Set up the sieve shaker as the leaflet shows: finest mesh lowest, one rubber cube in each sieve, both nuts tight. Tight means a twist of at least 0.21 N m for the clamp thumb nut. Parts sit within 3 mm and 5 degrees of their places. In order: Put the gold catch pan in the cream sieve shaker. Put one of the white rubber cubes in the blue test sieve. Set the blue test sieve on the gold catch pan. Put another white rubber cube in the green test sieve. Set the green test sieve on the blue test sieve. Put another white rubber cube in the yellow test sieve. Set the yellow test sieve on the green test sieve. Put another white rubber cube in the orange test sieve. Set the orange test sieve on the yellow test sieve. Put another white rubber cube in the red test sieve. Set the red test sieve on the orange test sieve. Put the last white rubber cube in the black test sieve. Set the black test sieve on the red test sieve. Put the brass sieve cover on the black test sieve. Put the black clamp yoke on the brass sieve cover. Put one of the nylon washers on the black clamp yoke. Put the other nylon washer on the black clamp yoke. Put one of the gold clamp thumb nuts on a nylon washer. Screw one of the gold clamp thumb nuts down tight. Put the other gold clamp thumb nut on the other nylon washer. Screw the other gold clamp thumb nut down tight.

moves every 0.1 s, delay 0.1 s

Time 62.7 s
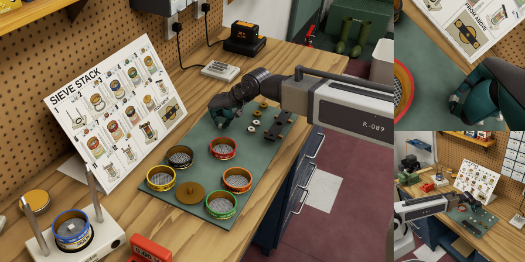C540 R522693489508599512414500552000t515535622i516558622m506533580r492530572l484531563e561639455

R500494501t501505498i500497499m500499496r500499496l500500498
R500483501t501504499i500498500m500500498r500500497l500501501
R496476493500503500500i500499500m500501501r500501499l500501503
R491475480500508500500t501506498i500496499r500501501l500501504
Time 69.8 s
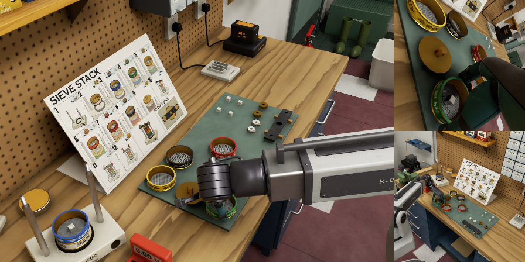C540 R517692407526597503490500600087t515498623i524600620m506599624r491531578l482532570e535639378

R500500501t500498499i500499500m500500499r500499500l500501501
Rt500500499i500503500
Rt500501500i500501500m500499500r500500501
Rt500505500i500496501m500494500
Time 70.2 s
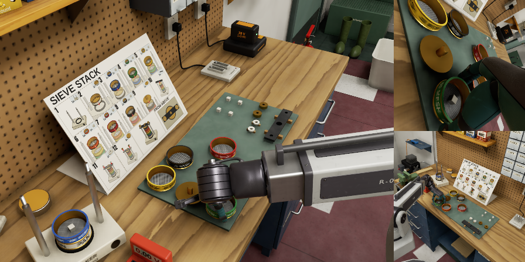C540 R517692407526597503490500600087t515498622i524600620m506599623r492531578l482532570e535639378

Ri500492502m500490500
Rt500504500i500490502m500495500
Rt500499500m500495500
Rt500504500i500492501m500498500r500500499
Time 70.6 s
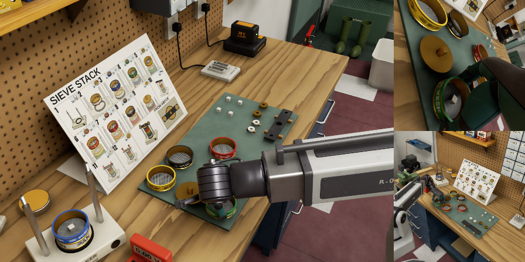C540 R517692407526597503490500600076t515502622i524592622m506592623r492531579l482533571e535639378

Rt500512500i499491501m500495500r500499497l501499497
Rt501521500i499489501m500493500r500499496
Rm500492499r500499496l502499496
R500498501t501522499i499487501m500491499r500499496l502499496
R500490501r500499496l502500496
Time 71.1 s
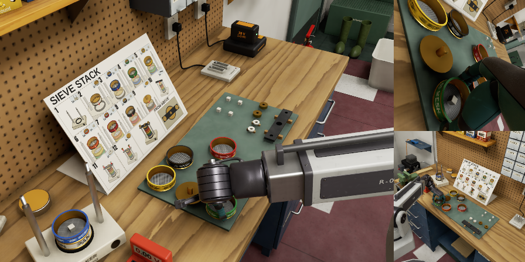C540 R517692407526597503490500600073t515502622i524590623m506590623r492530575l483531567e535638378

R500481502r500499496l501499496
R500477502t501520499r500499496l501499496
R500478501r500499496l500499496
R500486501r500499496
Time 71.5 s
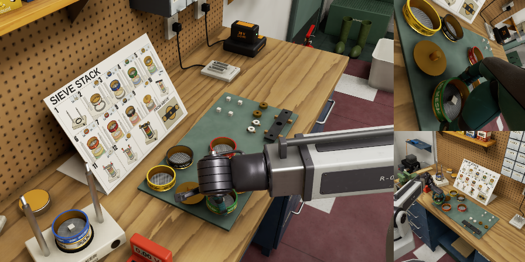C540 R517684407526597503490500600072t515502622i524589623m506589623r492529571l484530561e535631378

Rt501521499r500499496l500500498
Rr500500496l500501498
hold
R499498501
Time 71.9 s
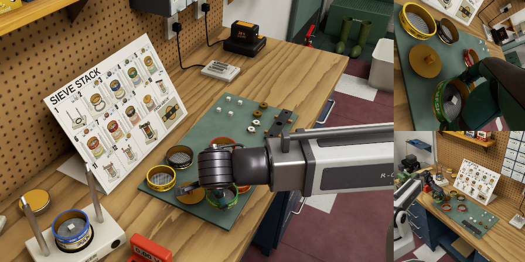C540 R517682407526597503490500600072t515502622i524589623m506589623r492528566l483531557e535630378

R495490502500498500500r500500497
R490481503500497500500
R485470505500495500500
R481462506500493500500
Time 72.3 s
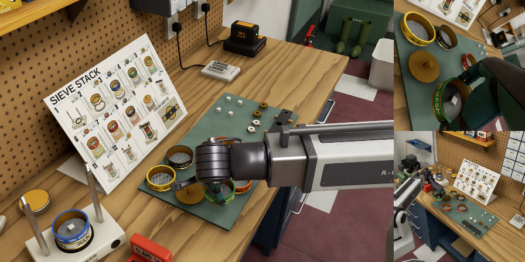C540 R513674408526597504486500599072t515502622i524589623m506589623r492528565l483531557e533624378

R479459506500493500500
R479460506500493500500
R483467505500494500500
R488476504500496500500
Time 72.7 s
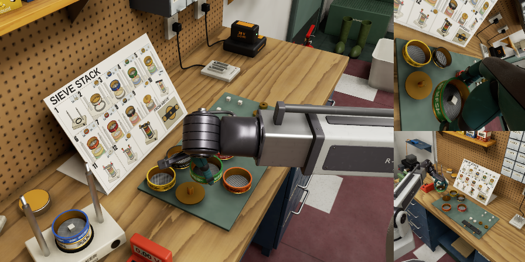C540 R505658409525597506476500597072t515502622i524589623m506589623r492528565l483531557e527611380

R494488503
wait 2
R500500501
hold
B500503500
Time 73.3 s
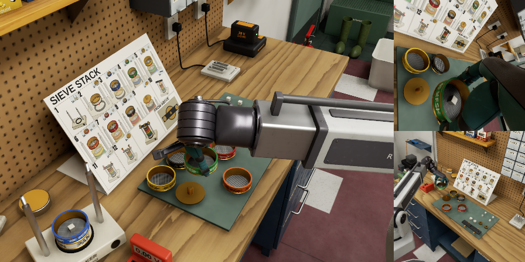C540 R503655410525597507475500597072t515502622i524589623m506589623r492528565l483531557e526609380

B501511500
B501523500
B502536500
B503546500
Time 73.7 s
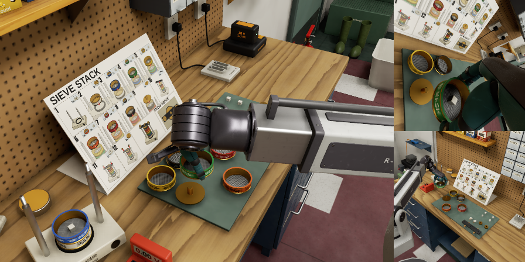C540 R498655404525597507475500597072t515502622i524589623m506589623r492528565l483531557e520609373

B503552500
Rt502521499i499489501m500492500r500501498l501500500 B503556499
B503558499
B504557500
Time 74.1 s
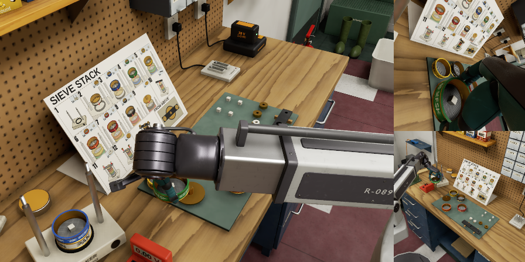C540 R485655388525597507475500597072t515502622i524590623m506589623r492528564l483531557e509609360

B503552500
B503544500
B502534500
B501521500
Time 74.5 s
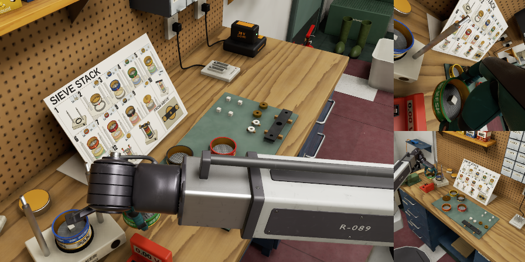C540 R470655371525596507475499597072t516502622i524590623m506589623r492529564l483531556e493609342

hold
hold
hold
hold
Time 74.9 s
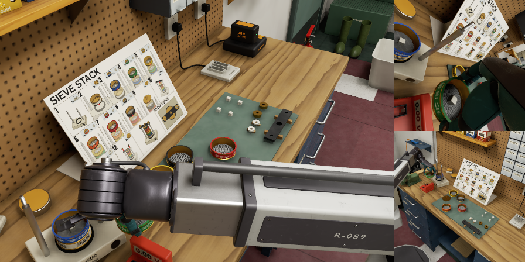C540 R470655370525597507475500597072t516502622i524590623m506589623r492529564l483531556e492609340

hold
hold
hold
R492493497500498500500
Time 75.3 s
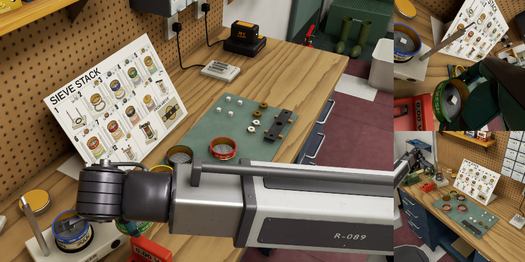C540 R469655370525597507475500597072t516502622i524590623m506589623r492529564l483531556e492609340

R482485493500495500500
R472476491500492500500
R465471493499489500500
R460468498499487500500
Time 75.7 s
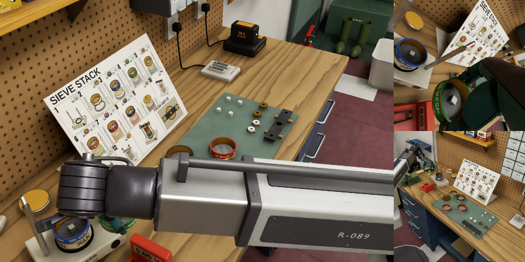C540 R459646367525596509465500594072t516502622i524590623m506589623r492529564l483531556e484601337

R459468504500486500500
R459469510500485501500
R459471515499484501500
R461475523499484501500
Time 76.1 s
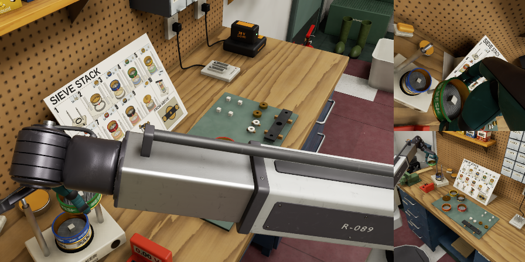C540 R442633370522596514446500584072t516502622i524590623m506589623r492529564l483531556e473590341

R465485530500485501500
R476510526500490501500
R487534517500495501500
R495548508500498501500
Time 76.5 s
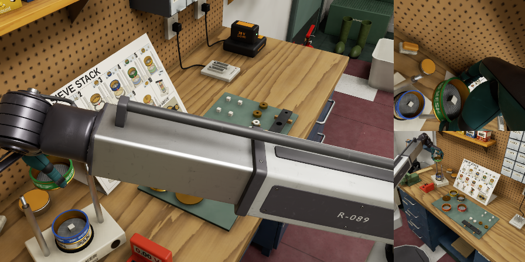C540 R431633379520597517434501575072t516502622i524590623m506589623r492529564l483531556e466588349

R499553504
R501552502
R501549501
R501539501
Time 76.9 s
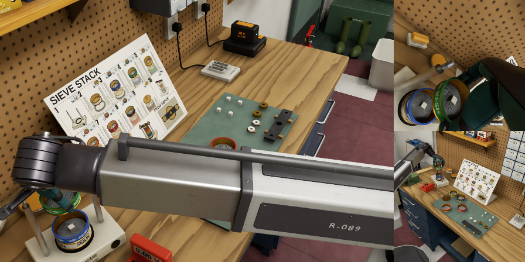C540 R430657380519597517433500574072t516502622i524590623m506589623r492529564l483531556e466610350

R501529501
R501514501
hold
R500500501
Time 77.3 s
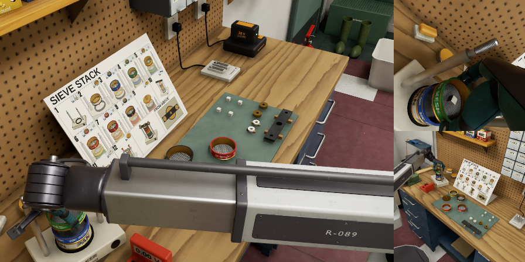C540 R430665380519597517433500574072t516502622i524590623m506589623r492529564l483531556e467617350

hold
R500501501
R500506500
R501511500
R501512501
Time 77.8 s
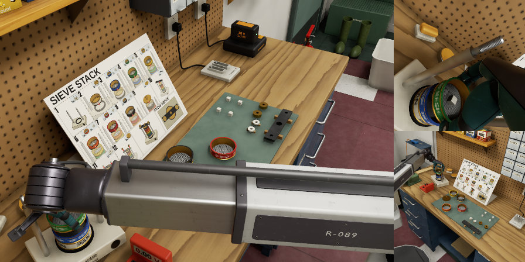C540 R430668379519597517433500574072t516502622i524590623m506589623r492529564l483531556e467619350

R501509501t500521499
R500508501
R500506501500499500500
R500503501
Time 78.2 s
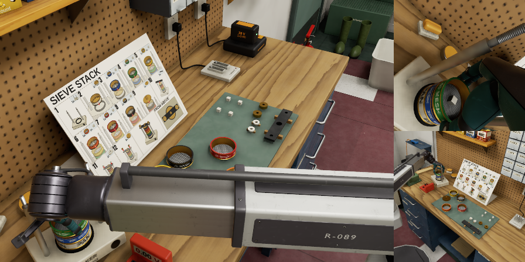C540 R431671379519597517433500574072t515502622i524590623m506590623r492529564l483531556e467622350

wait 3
Rt501516500i499491501m501494500
Rt500505500i500497500m500498500r500500499
Rt500499500i500501500m500501500r500500499
Rr499500500
Rt500499500i500501500m500501500r499500500
Rt500499500m500501500r500500499
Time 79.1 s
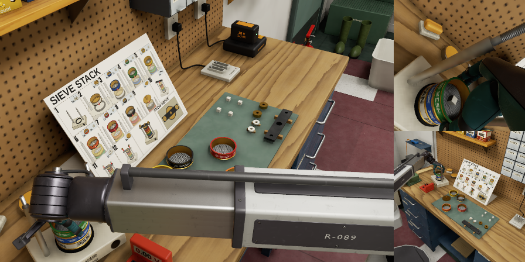C540 R431672379519597517433500574077t515500622i524592622m506592623r492529564l483531556e467622350

Rt500497500i500502500m500503500r500500499
Rt500493500i500508498m500507500r500500503l500499503
Rt500495500i499509498r499501507l499500509
Rt500498500i500505499r499501505l499500507
R500499502t500499499i500502499m500504499r499503506
R500493502t500498500i500502500m500504500r500502505l500502507
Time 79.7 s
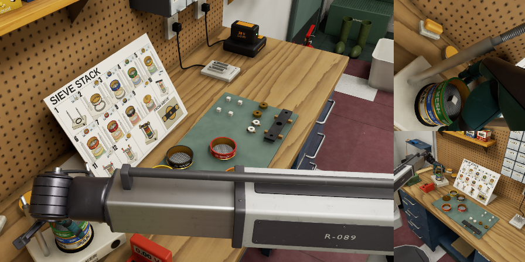C540 R431672379519597517433500574090t515495622i524600620m506598623r492530571l482530563e467622350

R500485501m500504500r500501503
R500477501m500502500r500501503l500502506
R500473501r500500502l500501502
R500475501l500500502
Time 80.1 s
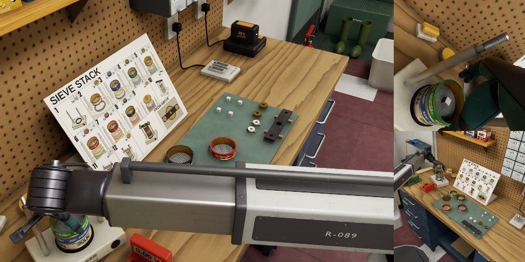C540 R430666379519597517433500574093t515493622i524602620m506602623r492531576l482532569e467618350

R500482501r500500501
R500490502
hold
hold
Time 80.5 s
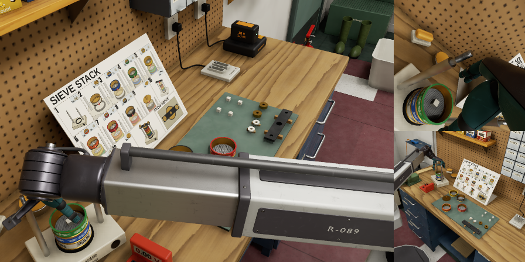C540 R431658379519597517433500574093t515492622i524602620m506602623r492532578l481532570e467611350

R500500501
hold
Ri499500500m500495501
Rt500499500i496501500m499478499
Rt500498500i493501499m499449484
Ri493501499m500443468
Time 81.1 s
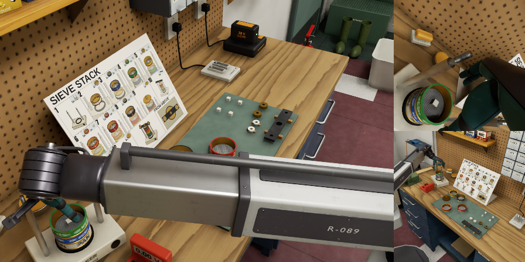C540 R430658380519597517433500574084t515492622i520602619m506578621r492532578l481532571e467611350

Rm500461469
Rm500484483
Rm501494492
Rm501497494
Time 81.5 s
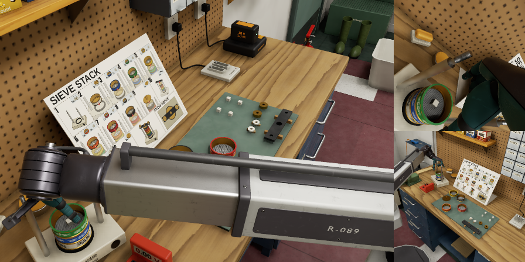C540 R430658380519597517433500574065t515490622i516603619m505539592r492532578l481532571e467611350

R501498501t500501500i500499501m501498495
R500487501t501505500i500495502
R500475501t501508500i500492502
R500461501t500510500i499491503
